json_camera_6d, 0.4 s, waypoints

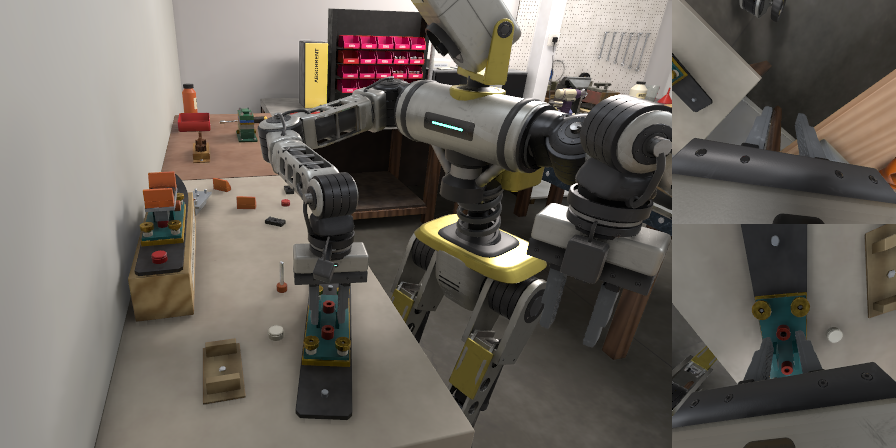R -13 148 740, -4 91 42, -99 2 -13, 32. L 255 108 494, -3 90 43, 75 31 -59, 34. Base. Camera 514, 3 -91 -42
{"right": {"position": [-0.013, 0.148, 0.740], "rotation": [0.129, 0.423, -0.897, -0.991, 0.019, -0.134], "gripper": 0.032}, "left": {"position": [0.255, 0.108, 0.494], "rotation": [0.664, -0.303, 0.684, 0.748, 0.305, -0.590], "gripper": 0.034}, "base": [0.000, 0.000, 0.000]}

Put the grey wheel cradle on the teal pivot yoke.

{"right": {"position": [-0.022, 0.093, 0.787], "rotation": [0.110, 0.424, -0.899, -0.993, 0.011, -0.116], "gripper": 0.032}, "left": {"position": [0.255, 0.108, 0.494], "rotation": [0.664, -0.303, 0.684, 0.748, 0.305, -0.590], "gripper": 0.034}, "base": [0.000, 0.000, 0.000]}
